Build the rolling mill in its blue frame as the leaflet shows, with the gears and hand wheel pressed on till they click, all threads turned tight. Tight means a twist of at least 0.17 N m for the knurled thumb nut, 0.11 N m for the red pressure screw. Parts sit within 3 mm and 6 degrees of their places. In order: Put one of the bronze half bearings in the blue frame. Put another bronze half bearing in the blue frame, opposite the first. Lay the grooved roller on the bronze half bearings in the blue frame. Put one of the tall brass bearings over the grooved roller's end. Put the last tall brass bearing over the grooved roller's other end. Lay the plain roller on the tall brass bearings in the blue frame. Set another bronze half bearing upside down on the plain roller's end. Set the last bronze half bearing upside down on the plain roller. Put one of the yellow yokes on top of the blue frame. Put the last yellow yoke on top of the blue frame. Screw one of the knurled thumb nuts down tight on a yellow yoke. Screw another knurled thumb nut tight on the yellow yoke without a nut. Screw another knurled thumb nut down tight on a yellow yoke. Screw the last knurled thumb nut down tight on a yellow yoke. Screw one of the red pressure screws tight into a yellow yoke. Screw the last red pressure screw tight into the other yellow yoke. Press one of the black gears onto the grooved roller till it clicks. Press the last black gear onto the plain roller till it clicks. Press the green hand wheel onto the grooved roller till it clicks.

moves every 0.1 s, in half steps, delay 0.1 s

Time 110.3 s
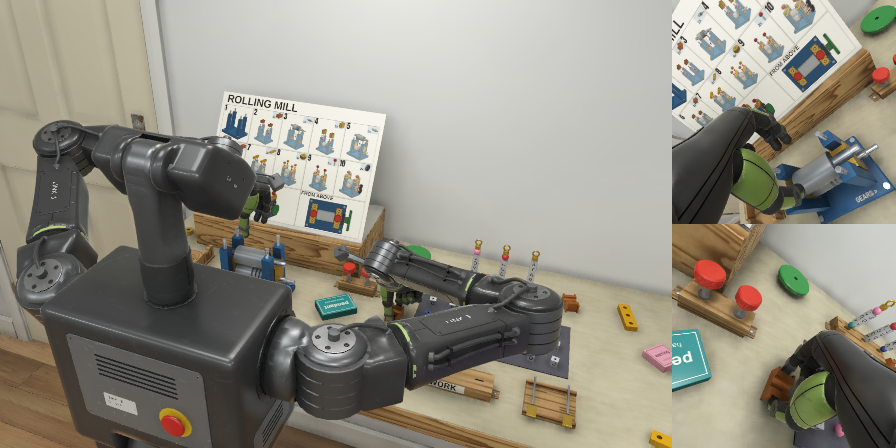C530 R534699501500600500550500587014t515527624i515568625m506543569r490540561l479539555e574639423 L460656518491599505464502407050t515486624i524421626m506421625r490460566l478461560e378609501

Rm500500497r500500497l500501498
Lt500502501i500496501m500498500r500500501
Rm500500497r499501498l500501498 Lt500510502i499487502m499491501r500502512l501501504
Lt500519500i498481500m499482501r498488541l501500525
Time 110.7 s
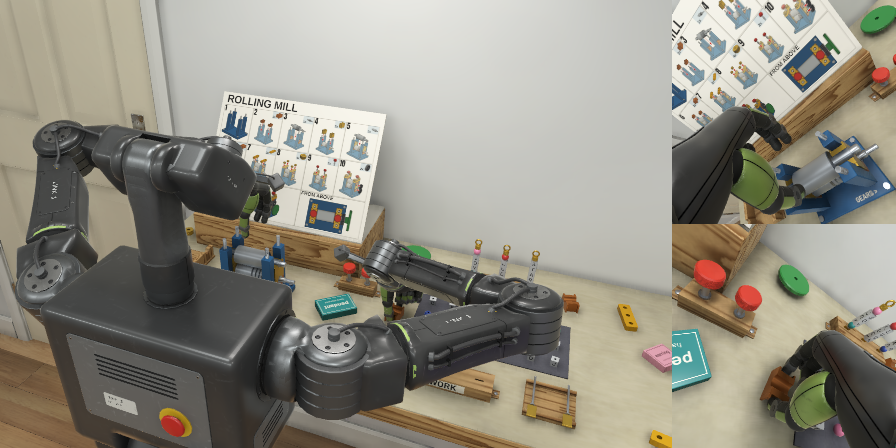C530 R534699501500600500550500587014t515527624i515568625m506543566r491540558l479540553e574639423 L460656518491599505464502407053t515487625i524418626m506420625r490460566l478461560e378609501

Lt500522498i497482498m498477500r496461553l497476545
Rt501518495m500501499r500501499l500501499 Lt500516497i498486497m498482499r497435539l493445540
Lr500452516l493441517
Lr501472501
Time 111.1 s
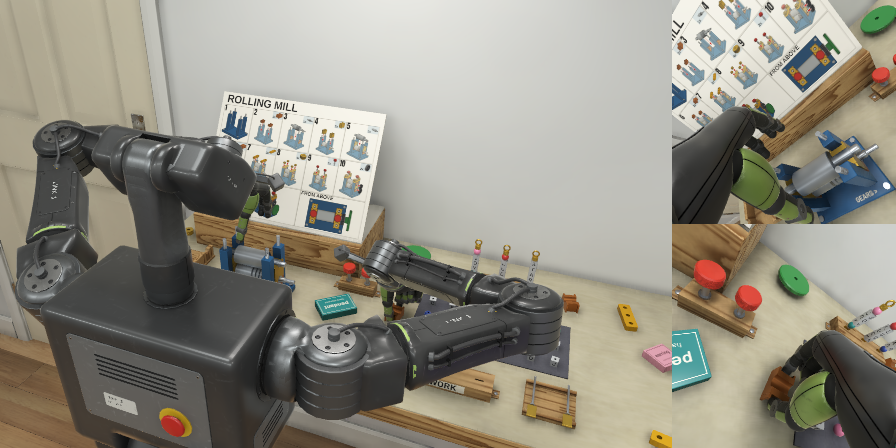C530 R534699501500600500550500587014t515527624i515568625m506544563r490542557l478542551e574639423 L460656518491599505464502407096t515510623i521395625m504396626r487412624l474424610e378609501

Lr501488498l500485494
Lr500493498l500493497
R500492500 L501494498499502496500t500485502i500509502m500509500r500507499l500520504
R498476499e499482504 L503486497494506484500t500482502i500512502m500512500r500511500l500520506
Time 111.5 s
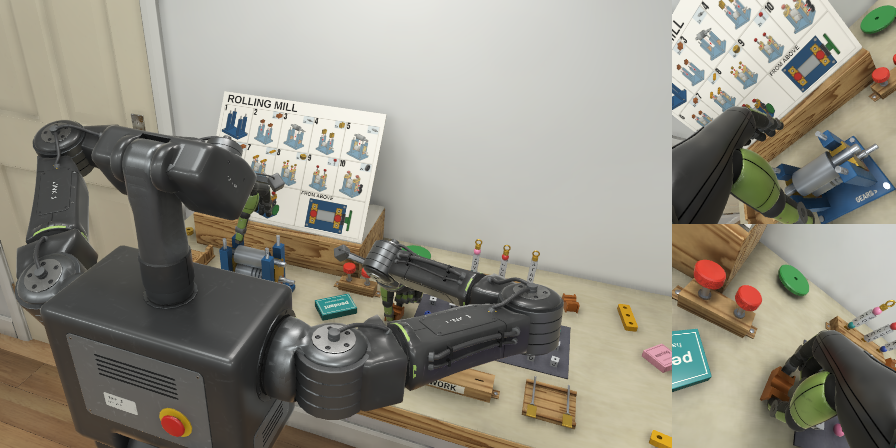C530 R534699501500600500550500587015t515527624i515568625m506544563r490542556l478542551e574639423 L460656518491599505464502407096t515511623i521394624m504394626r488394622l472399604e378609501

R496456499499502502500 L507478496490510470500t500484501i500514501m500511500r500511500l500504502
R492438500499504510500 L509470497489512461500t500489500i500510500m500511500r500511500l500503500
R487432500498510522500 L512466495487514454500t500488500i500509499m500512500r500511500l500504500
R480436502496516541500 L516464496486514448500t500488500i500509500m500512500r500511500l500511500
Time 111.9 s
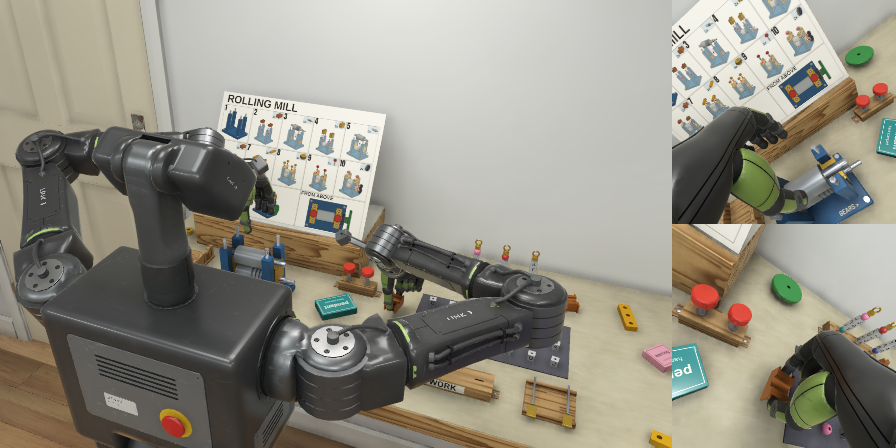C530 R533689501494600500551503586015t515527624i515568625m506544563r490542556l478542551e575635422 L463651518514599498457504410065t515491625i521411626m504410626r488410622l472415609e370613500

R476444503495520553500 L518462497485516445500t500496500i500510500m500512500r500512500l500505500
R474446503493524558500 L520462498483516445500t500498500i500510500m500505500r500506500l500503500e449540481
R472448502492524560500 L520464498483516445500t500498500i500505500m500506500r500505500
R470450502494524561500e504498487 L520464496484516443500i500504500r500503500
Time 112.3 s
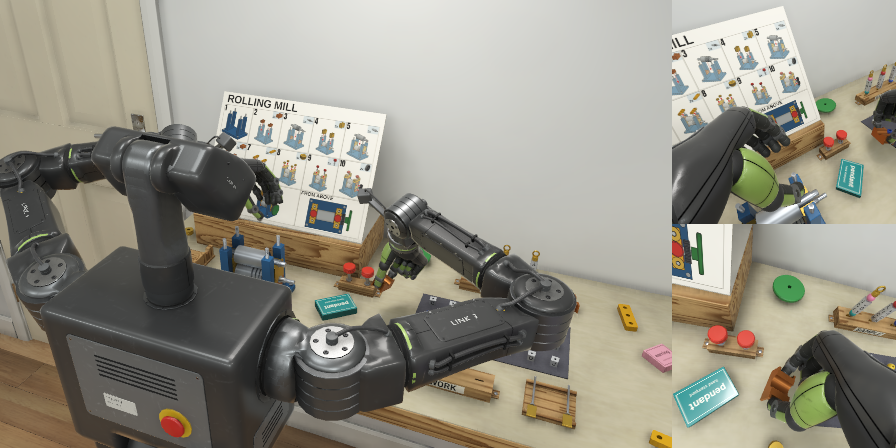C530 R527677502457590498558529576015t515527624i515568625m506544563r490542556l478542551e576633419 L469643517550585484450513414046t515484625i521423626m504422626r488422622l472423609e358622496

R470450502495524559500 L520464496484518443500t501494499i500504499m500503499
R470450502495524559500 L522466496483518445500t500499500i500501500m500501500
R468452501494522561500 L522470496484516447500
R469452499494522561500 L522472496487512452500i500499500
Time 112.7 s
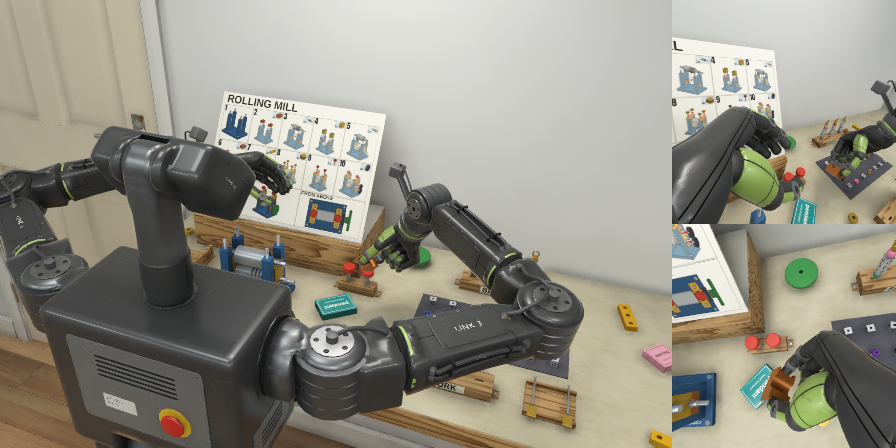C530 R519666503423563505551557564015t514527624i515568625m506544563r490542556l478542551e577634416 L474635516576556466446524419039t515480624i521426625m504426625r488425622l472423609e353632494

R469452499494524561500 L525480493491510462500
R466454500495524559500 L531494486493506475500
R465454500495522559500 L535504481495502488500
R463454497495522559500 L534508479499502496500
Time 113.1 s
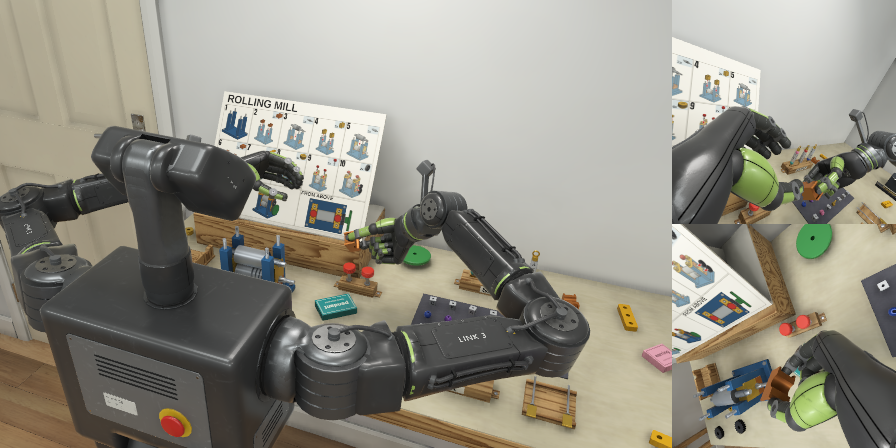C530 R511655504405525518531579553014t514527624i515568625m506544563r490542556l478542551e578638412 L481632514584534459448531420040t515481625i521426625m504426626r488425622l472423609e355640495

R465456498494522557500 L524506482e516482511
R465458498495520553500e503512484 L512504489e508486507
R469464499496518547500
R473470498497514537500
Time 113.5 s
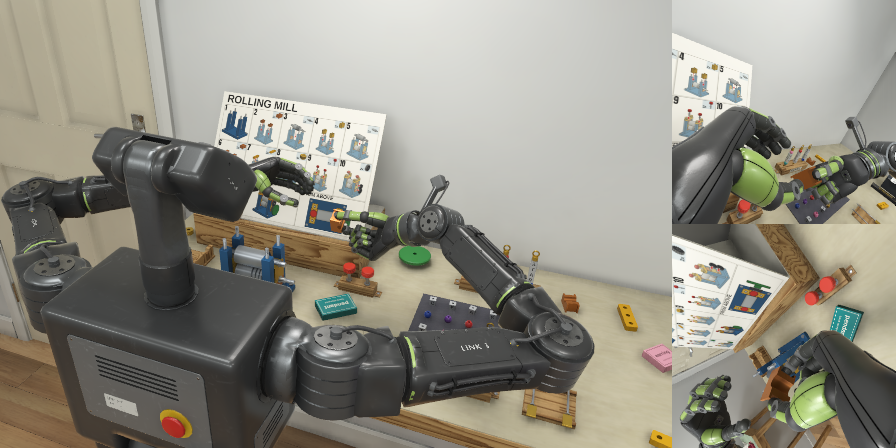C530 R504644504407487533504589546014t514527624i515568625m506544563r490542556l478542551e579642408 L485633511584533458448532421040t515481625i521426625m504426626r488425622l472423609e358637497

R478476498497512530500 L498498499
R482480499497510524500
R488484498499506516500
R492492498500502508500
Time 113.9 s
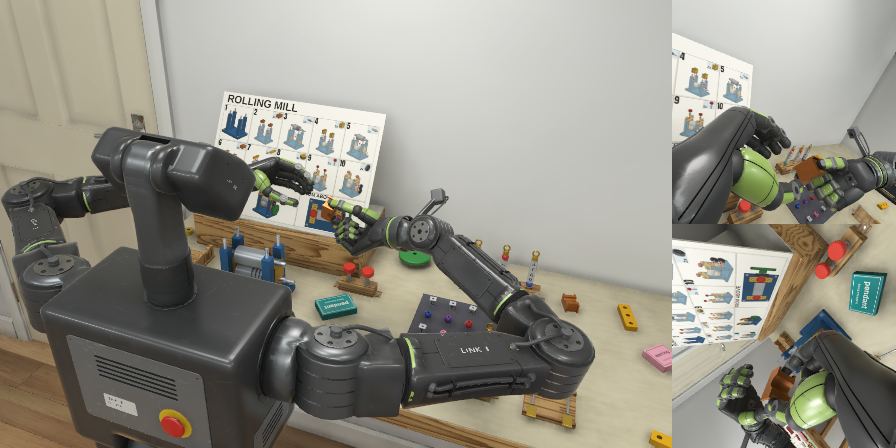C530 R500639504415469542489589544014t514527624i515568625m506544563r490542556l478542551e579643406 L485633511584533458448532421040t515481625i521426625m504426626r488425622l472423609e358637497

hold
R499498498
hold
L506500495
L520506489501500498500
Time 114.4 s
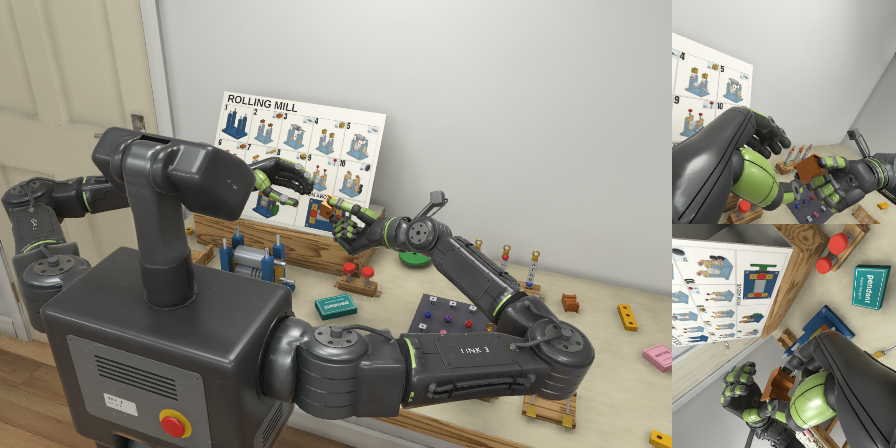C530 R500639504415467542487589544014t514527624i515568625m506544563r490542556l478542551e579644406 L485633511584533458448532421040t515481625i521426625m504426626r488425622l472423609e358637497

L534512483501500496500
L540514479
L535512481
L523508486
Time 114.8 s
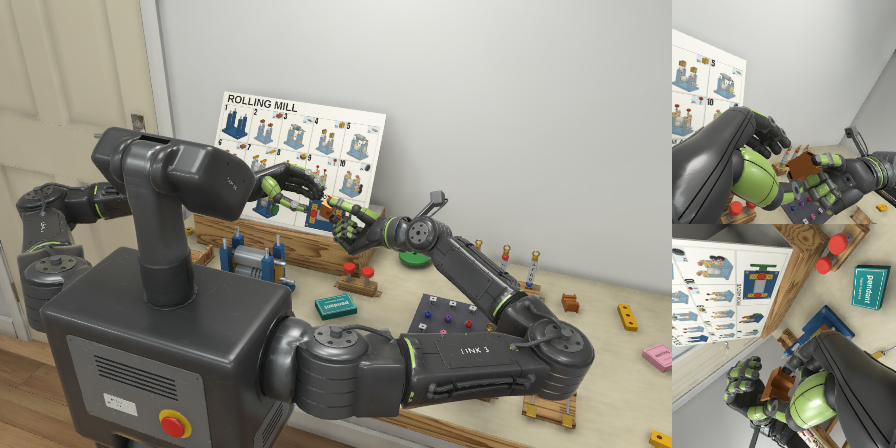C530 R500639504415467542487589544014t514527624i515568625m506544563r490542556l478542551e579644406 L492635509585532458449533421040t515481625i521426625m504426626r488425622l472423609e364643500

L516506488501500498500
L514504489
L511502493
hold
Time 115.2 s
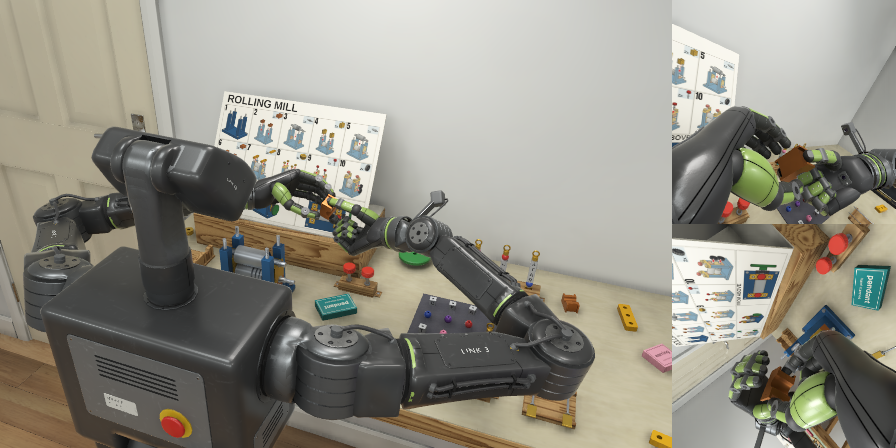C530 R500639504415467542487589544014t514527624i515568625m506544563r490542556l478542551e579644406 L496637507585531458449533421040t515481625i521426625m504426626r488425622l472423609e369649501

hold
L499498498
hold
Lt500490500i500509500m500510500r500510500l500510500
Lt500495499i500502500m500502499r500506500l500507500
Lt500497500i500502500m500503500r500503500l501502500
